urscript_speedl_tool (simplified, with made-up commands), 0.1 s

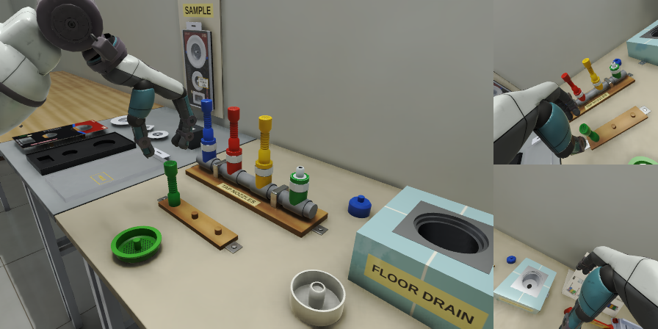R 310 24 226, 0 100 0, 77 0 64, 119, tips 21 -14 152, 30 130 154, 6 130 155. L -157 231 573, -1 100 0, -71 0 -71, 48, tips 22 -24 153, 34 -92 155, 9 -92 154. Base. Camera 379, 0 43 90, 100 0 0

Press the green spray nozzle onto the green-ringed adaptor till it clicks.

right: speedl(in_tool([0.000, 0.000, 0.000, 0.00, 0.00, 0.00]), a=5)
right: rq_move(0)
right: set_thumb([0.000, 0.000, 0.000])
right: set_index([0.000, 0.000, 0.000])
right: set_middle([0.000, 0.000, 0.000])
left: speedl(in_tool([0.000, 0.000, 0.000, 0.00, 0.00, 0.00]), a=5)
left: rq_move(151)
left: set_thumb([0.000, 0.000, 0.000])
left: set_index([0.000, 0.000, 0.000])
left: set_middle([0.000, 0.000, 0.000])
set_base([0.000, 0.000, 0.00])
